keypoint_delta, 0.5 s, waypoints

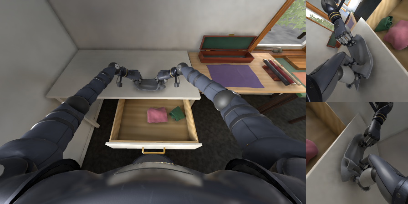R 63 593 564, -6 96 29, -99 -10 13, 12, tips 13 34 123, 21 62 125, 4 62 125, -13 57 122, -27 58 109. L -119 591 567, 7 95 30, -99 11 -12, 6, tips 13 -34 124, 21 -57 126, 3 -54 127, -12 -48 122, -28 -49 109. Base. Head 0 57. Camera 1437, 0 84 54, 100 0 0

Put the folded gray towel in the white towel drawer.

R494459490504499499527505495t503514496i500490497m500495499r500498499l500499500 L507459488488498500477503499t503480493i499511496m501509496r500501499l500500500 B500500500
